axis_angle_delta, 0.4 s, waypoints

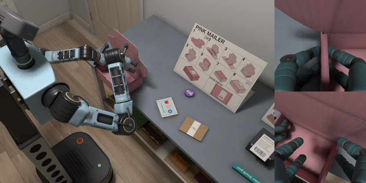R 477 -84 960, 48 24 -85, 44 -90 0, 59, tips 19 -38 131, 19 38 131, -19 37 131, -19 -36 131. L 502 103 835, 67 -2 -74, -3 -100 0, 5, tips 19 16 129, 19 -5 129, -19 -5 129, -19 16 129. Base. Camera -56 -857 1981, 36 48 -80, 76 -65 -4

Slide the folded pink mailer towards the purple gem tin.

right position: 0.3 -1.5 0.6; rotation: -0.96 0.14 -0.24 0.3; gripper: 6.0; thumb: 0.0 0.0 0.0; index: 0.0 0.0 0.0; middle: 0.0 0.1 0.0; ring: 0.0 -0.2 0.0
left position: 5.7 -3.9 -0.1; rotation: 0.07 0.05 1.00 1.8; gripper: 0.0; thumb: 0.0 -0.5 -0.1; index: 0.0 0.6 -0.2; middle: 0.0 0.5 -0.3; ring: 0.0 -0.3 -0.1
base: 0.0 0.0 0.0
